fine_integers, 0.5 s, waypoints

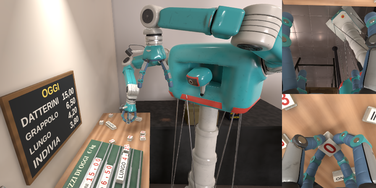R 266 -403 80, 13 -13 -98, -58 -82 3, 22, tips 0 -17 123, 18 0 123, 0 19 123, -17 0 123. L 417 -26 432, 0 0 -100, 0 -100 0, 126, tips 0 73 123, 73 0 123, 0 -73 123, -73 0 123. Base. Camera 846 372 573, -64 -71 -31, -73 68 -4
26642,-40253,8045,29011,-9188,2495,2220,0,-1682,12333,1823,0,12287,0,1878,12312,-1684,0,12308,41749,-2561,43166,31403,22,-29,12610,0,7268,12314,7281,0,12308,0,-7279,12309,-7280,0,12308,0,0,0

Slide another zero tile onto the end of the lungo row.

34151,-30279,7158,28607,4012,2573,723,0,-740,11882,686,0,11741,0,540,11666,-588,0,11761,41794,-2533,43140,31401,24,-29,12610,0,7273,12311,7281,0,12307,0,-7281,12308,-7280,0,12308,0,-3,0
